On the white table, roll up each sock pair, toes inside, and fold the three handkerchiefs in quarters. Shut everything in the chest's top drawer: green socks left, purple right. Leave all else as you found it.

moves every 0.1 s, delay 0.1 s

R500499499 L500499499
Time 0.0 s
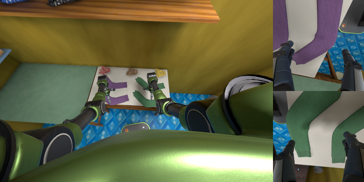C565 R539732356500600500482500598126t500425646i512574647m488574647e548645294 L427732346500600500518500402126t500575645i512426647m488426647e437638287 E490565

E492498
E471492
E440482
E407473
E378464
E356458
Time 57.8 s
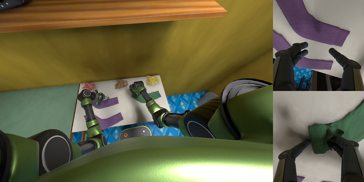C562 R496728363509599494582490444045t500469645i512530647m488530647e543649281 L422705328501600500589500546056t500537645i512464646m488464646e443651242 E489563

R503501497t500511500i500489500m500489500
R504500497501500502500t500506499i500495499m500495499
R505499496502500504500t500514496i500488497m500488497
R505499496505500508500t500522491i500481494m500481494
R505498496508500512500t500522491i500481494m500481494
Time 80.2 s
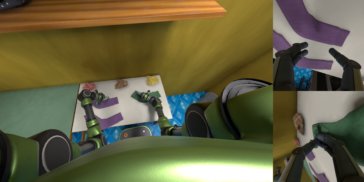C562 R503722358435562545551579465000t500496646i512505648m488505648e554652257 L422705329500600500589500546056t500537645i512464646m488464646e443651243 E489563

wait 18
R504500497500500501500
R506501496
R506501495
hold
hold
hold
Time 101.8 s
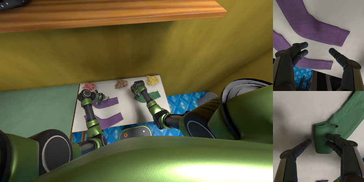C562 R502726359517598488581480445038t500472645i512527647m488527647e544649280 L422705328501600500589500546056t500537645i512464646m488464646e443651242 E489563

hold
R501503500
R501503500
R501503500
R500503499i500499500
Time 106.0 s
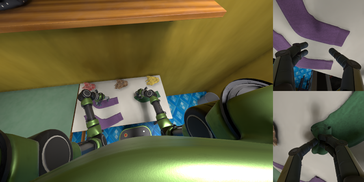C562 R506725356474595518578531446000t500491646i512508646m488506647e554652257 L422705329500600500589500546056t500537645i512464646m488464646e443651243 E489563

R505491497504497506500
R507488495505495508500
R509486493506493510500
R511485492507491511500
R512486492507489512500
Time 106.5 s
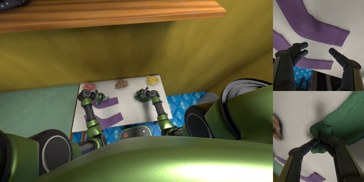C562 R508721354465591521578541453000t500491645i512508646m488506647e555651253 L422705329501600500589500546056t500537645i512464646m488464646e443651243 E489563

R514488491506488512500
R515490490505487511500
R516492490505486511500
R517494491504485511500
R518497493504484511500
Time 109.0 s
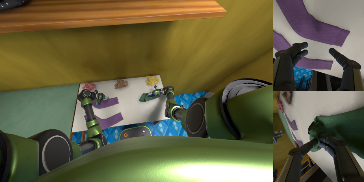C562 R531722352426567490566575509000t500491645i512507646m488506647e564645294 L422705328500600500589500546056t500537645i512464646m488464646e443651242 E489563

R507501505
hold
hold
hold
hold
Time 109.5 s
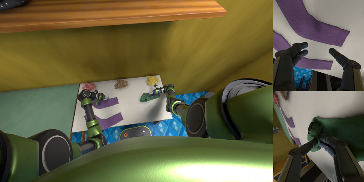C562 R533722353428568486566573514000t500491645i512507646m488506647e565642300 L422705328500600500589500546056t500537645i512464646m488464646e443651242 E489563

hold
R500499499500500499500
R502499500500499495500t500520489i500486493m500484492
R504498499501498489500t500505496i500499498m500498497
R505497500503498484500t500489500i500512500m500513499
R506496500504499481500t500484501i500516501m500517500
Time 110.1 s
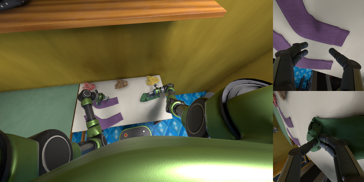C562 R534722353433573485571569515000t500491644i512509646m488508646e563644295 L422705328500600500589500546056t500537645i512464646m488464646e443651242 E489563

R506496500505500479500t500482502i500517501m500518501
R507497500505500477500t500490501i500509501m500510501
R507497500505500476500t500497500i500503500m500503500
R507497501505500476500
R506496501505500476500i500499500
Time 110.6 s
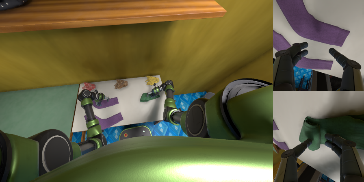C562 R537722354458590490588543519033t500474646i512525647m488525647e558649283 L422705328500600500589500546056t500537645i512464646m488464646e443651242 E489563

R505496500506500476500
R504496500506500477500
R502497499505500478500
R500497499504500481500
R499498499503500485500
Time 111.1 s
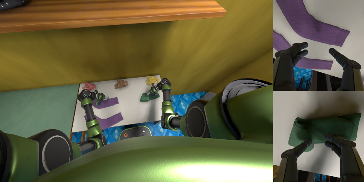C562 R539721355492600497597508522033t500474646i512524647m488524647e555650275 L422705328500600500589500546056t500537645i512464646m488464646e443651242 E489563

R499498499503500490500
hold
hold
hold
hold
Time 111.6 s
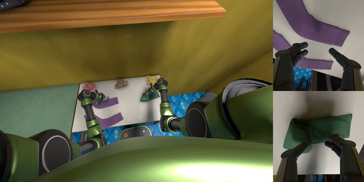C562 R539720355501600500598499522033t500474646i512524647m488524647e554651273 L422705328500600500589500546056t500537645i512464646m488464646e443651242 E489563

R499495499500501499500t500492500i500508500m500508500
R497491498500502497500
R492486496501505495500t500494500
R486485494501507492500
R480489493502508491500
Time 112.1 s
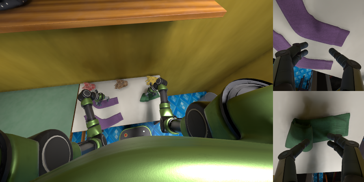C562 R538717354505600500598495517047t500467646i512532647m488532647e553651270 L422705328500600500589500546056t500537645i512464646m488464646e443651242 E489563

R475493493502507490500
R473498493501506491500
R471499494501506492500
R471499494501506493500
R472499494501505493500
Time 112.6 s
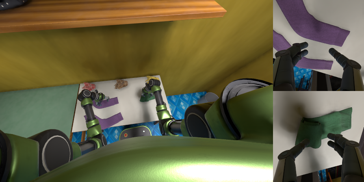C562 R526716351519598501598481507048t500467646i512532647m488532647e552651268 L422705328500600500589500546056t500537645i512464646m488464646e443651242 E489563

R476499494501504495500
R481499496501503496500
R488500497
hold
hold
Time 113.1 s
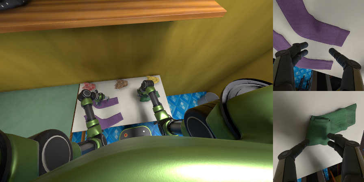C562 R520716350524597501597476504048t500467646i512532647m488532647e551651268 L422705328501600500589500546056t500537645i512464646m488464646e443651243 E489563

hold
R500499499
hold
R499502499500501501500t500498500i500502500m500502500
R498509500499504504500
R497515500499505505500
R497518500
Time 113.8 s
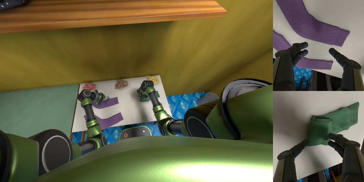C562 R519718350521598500598479501051t500466646i512533647m488534647e551651269 L422705328501600500589500546056t500537645i512464646m488464646e443651243 E489563

R498519500
R499520499
R499517499
hold
R500505499
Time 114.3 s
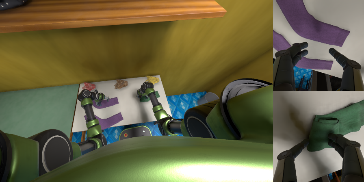C562 R519725350520598499598480500051t500465646i512534647m488534647e551651270 L422705328501600500589500546056t500537645i512464646m488464646e443651242 E489563

hold
hold
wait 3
R500501499
R500502499i500501500
R500503499
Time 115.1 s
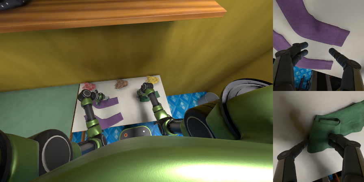C562 R519726350520598499598480500052t500465646i512534647m488534647e551651270 L422705328501600500589500546056t500537645i512464646m488464646e443651243 E489563

R500503500
R500503500
R501503500
R501503499
R501503499i500499500m500499500
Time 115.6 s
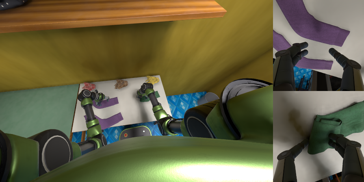C562 R519727350520598499598480500052t500465646i512535647m488535647e550651270 L422705329501600500589500546056t500537645i512464646m488464646e443651243 E489563

R500499499
hold
hold
hold
hold
Ri500499500
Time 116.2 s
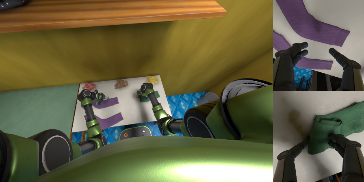C562 R518727350520598499598480500052t500465646i512534646m488534647e550651270 L422705329501600500589500546056t500537645i512464646m488464646e443651243 E489563

R501500499t500505500i500495500m500495500
R503500499501500502500
R505500499t500505500i500495500m500495500
R505500499501501501500t500505500i500495500m500495500
R505500499500501499500t500505500i500495500m500495500
R504500499500500498500t500505500i500495500m500495500
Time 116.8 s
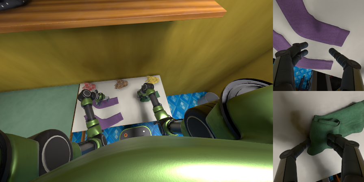C562 R520726350519598500598481499038t500473646i512528646m488529647e551651269 L422705329500600500589500546056t500537645i512464646m488464646e443651243 E489563

R504500499500500497500t500505500i500495500m500495500
R504500499500500496500t500505500i500495500m500495500
R504500499500500495500t500505500i500495500m500495500
R504501499500500495500t500505500i500495500m500495500
R504501499500500494500t500505500i500495500m500495500
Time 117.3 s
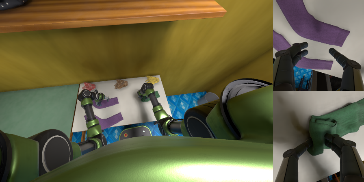C562 R521726350525597500597475499026t500480646i512523646m488523647e551651269 L422705329501600500589500546056t500537645i512464646m488464646e443651243 E489563

R504501500500500493500t500506500i500495500m500495500
R504500500t500506500i500495500m500495500
R505498499500500504500t500506500i500496500m500494500
R506497499500500514500t500506499i500495500
R508496499501500521500t500507499i500495500m500494499
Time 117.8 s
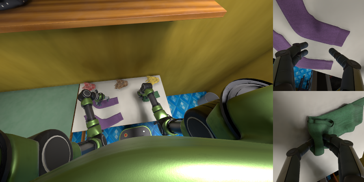C562 R523726350525597500597475499014t500486646i512518647m488518647e551651269 L422705329501600500589500546056t500537645i512464646m488464646e444651243 E489563

R509497499501500525500t500507499i500495500m500493499
R509497499501500526500t500501500i500494500
R508498499501500527500t500501499m500494499
R507498499501500527500i500494500m500493500
R505499500501500525500i500493499
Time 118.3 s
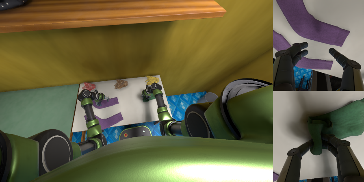C562 R525725350491600500600509499011t500486647i512513647m488513647e553651266 L422705329501600500589500546056t500537645i512464646m488464646e443651243 E489563

R503499499500500518500i500493499m500493499
Ri500493499m500492499
Ri500493499m500497499
R499501499t500510496i500494497m500493497
Rt500519491i500487494m500486493
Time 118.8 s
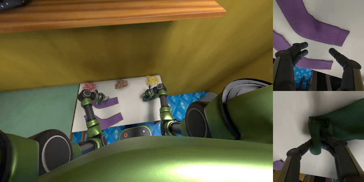C562 R526724350476597500597524499008t500485647i512509647m488510648e554651267 L422705329500600500589500546056t500537645i512464646m488464646e443651243 E489563

Rt500527486i500481490m500480490
Rt500527486m500480490
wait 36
R497500498500500501500
R494499498500499502500
R489498496500499503500
R486496495501498503500
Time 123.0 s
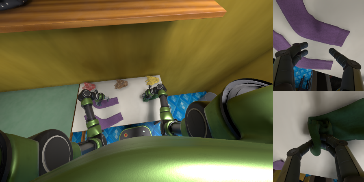C562 R525724350475597500597525499005t500487646i512509646m488509647e553651267 L422705329500600500589500546056t500537645i512464646m488464646e443651243 E489563

R484494494501498504500
R485490495500497506500
R490486497500496510500
R497483499500495513500
R504482500500495516500
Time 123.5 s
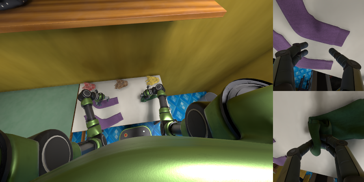C562 R519721348467594499594533503004t500487646i512509646m488509647e554651266 L422705329501600500589500546056t500537645i512464646m488464646e443651243 E489563

R510483501499495517500
R514486503499496516500
R518489504499496514500
R520493505499496513500
R521496505499496512500
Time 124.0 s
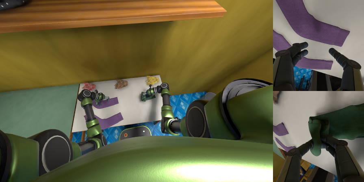C562 R524715350447584495584554508004t500487646i512508646m488509646e555651273 L422705328500600500589500546056t500537645i512464646m488464646e443651243 E489563

R521499505499496512500
R521501506498495511500
R521503506498495511500
R521504506498495510500
R520505505499496508500
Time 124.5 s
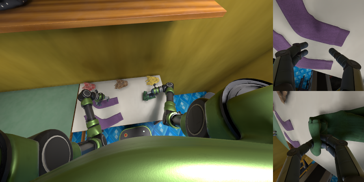C562 R531715352435576490575565511004t500487646i512508646m488508646e560648285 L422705328500600500589500546056t500537645i512464646m488464646e443651242 E489563

R519506505499496506500
R518508505499496505500
R516508504
R513508503500498502500
R510506502500498501500
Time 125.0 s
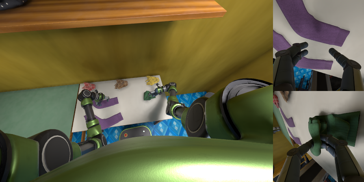C562 R538718354430570486568572514004t500487646i512508646m488508646e567643298 L422705328500600500589500546056t500537645i512464646m488464646e443651242 E489563

hold
hold
hold
hold
R500499499
hold
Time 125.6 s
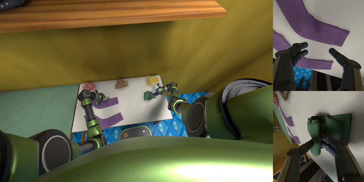C562 R540720355430569485568572515004t500487646i512508646m488508646e568641301 L422705328500600500589500546056t500537645i512464646m488464646e443651242 E489563

hold
R500499499500500501500
hold
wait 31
R501499500501500496500
R503498500502500492500t500519490i500488494m500487494
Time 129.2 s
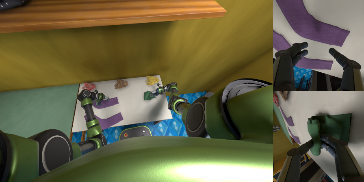C562 R540720355430569485568572515004t500487646i512508646m488508646e568641302 L422705328500600500589500546056t500537645i512464646m488464646e443651242 E489563

R505497501503500486500t500502497i500504499m500503499
R507496500504500482500t500487499i500517500m500517500
R508496501505500479500t500483500i500519500m500519500
R509496501505500477500t500483501i500518500m500518500
R510496501505500476500t500492501i500508501m500508501
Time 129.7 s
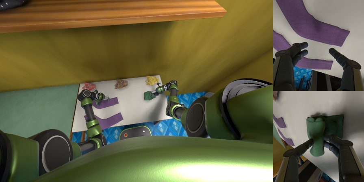C562 R543719356446583488581556518032t500474645i512524646m488524646e563646290 L422705328500600500589500546056t500537645i512464646m488464646e443651242 E489563

R510497502505500476500t500498500
R510497502505500476500t500501500i500499500m500499500
R510497502505500476500m500499500
R509498501505500477500
R508498501505500478500
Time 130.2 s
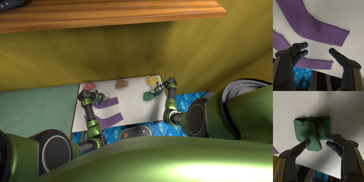C562 R548719357476597494595524521041t500470645i512528646m488528647e558649281 L422705328500600500589500546056t500537645i512464646m488464646e443651242 E489563

R506499501505500481500
R504500500504500484500
R503500500503500488500
R502501500502500491500
hold
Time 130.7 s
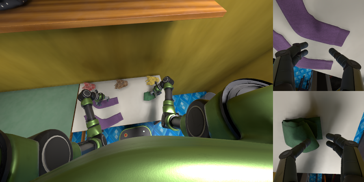C562 R551719358501600500598499522041t500470645i512528646m488528647e556650277 L422705328500600500589500546056t500537645i512464646m488464646e443651242 E489563

hold
hold
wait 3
R499497498t500492500i500508500m500508500
R499494498t500484500i500516500m500516500
R497491498501500499500t500477500i500523500m500523500
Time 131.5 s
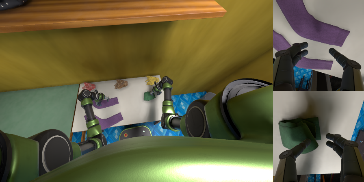C562 R551718358503600501598497522054t500463645i512535647m488535647e555650276 L422705328500600500589500546056t500537645i512464646m488464646e443651242 E489563

R495488498501499498500t500478500i500522500m500522500
R491488497t500486500
R488489496501498498500
R485491496500498498500
R484494496500498497500
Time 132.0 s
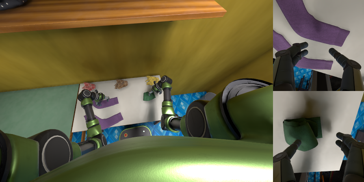C562 R548714357505600502597494523097t500442646i512556647m488556647e555651274 L422705328500600500589500546056t500537645i512464646m488464646e443651242 E489563

R483496496
R483497495501499498500
R482497495501499498500
R482498495
R482499495501499499500
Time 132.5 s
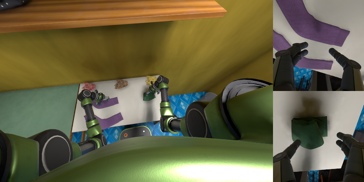C562 R541713355509600502596491525097t500442646i512556647m488556647e553651272 L422705328500600500589500546056t500537645i512464646m488464646e443651242 E489563

R484499496501499499500
R487499496
R490499497
R494499498
hold
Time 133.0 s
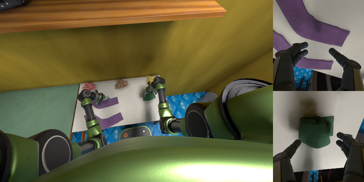C562 R536713354510599503596490526097t500442646i512556647m488556647e553651271 L422705328500600500589500546056t500537645i512464646m488464646e443651242 E489563

hold
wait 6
R499502498499500501500t500505500i500495500m500496500
R498503498498501503500t500512500i500488500m500489500
R498505497498502505500m500489500
R498505497498502506500t500502500i500498500m500498500
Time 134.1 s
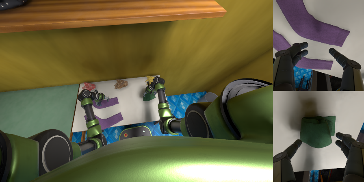C562 R535714354508600502596492526083t500450646i512549647m488550647e553651271 L422705328500600500589500546056t500537645i512464646m488464646e443651242 E489563

R499506498499502505500t500511500i500491500m500492500
R499506498t500502500i500498500m500498500
R499506498500501502500t500511499i500491500m500492500
R499506498500501502500t500498500i500501500m500500499
R499507498t500497500m500501500
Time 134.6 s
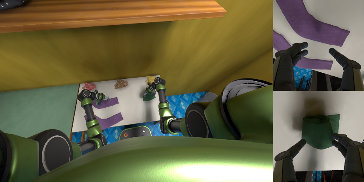C562 R534716353503600500597497523065t500460645i512541647m488542647e553651271 L422705328500600500589500546056t500537645i512464646m488464646e443651242 E489563

R499507499499501502500m500502500
R499507499
R500506500
R500504499500501501500
hold
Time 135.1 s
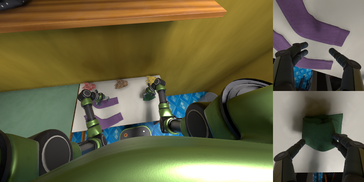C562 R534719353501600499597499522071t500455646i512543647m488544647e553651272 L422705328500600500589500546056t500537645i512464646m488464646e443651242 E489563

hold
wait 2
Rt500501500i500499500m500499500
R500501499t500502500i500498500m500498500
R500503499t500510499i500492499m500493499
R500505499t500503500i500498500m500498500
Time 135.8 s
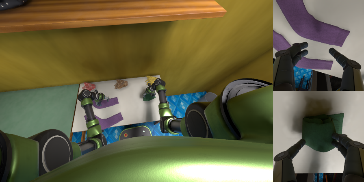C562 R534720353500600499598500522069t500456646i512542647m488543647e553651272 L422705328500600500589500546056t500537645i512464646m488464646e443651242 E489563

R500506499t500511498i500491499m500491499
R499507499t500498500i500501500m500501500
R499507499m500501500
R499507499
R500507499501500500500
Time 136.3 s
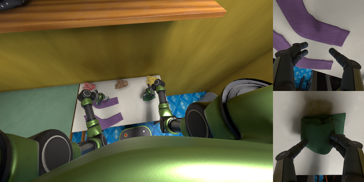C562 R533723353500600499598500522062t500460645i512539646m488539646e553651272 L422705328500600500589500546056t500537645i512464646m488464646e443651242 E489563

R500508499
R500508499
R499507499
R499507499
R499506499
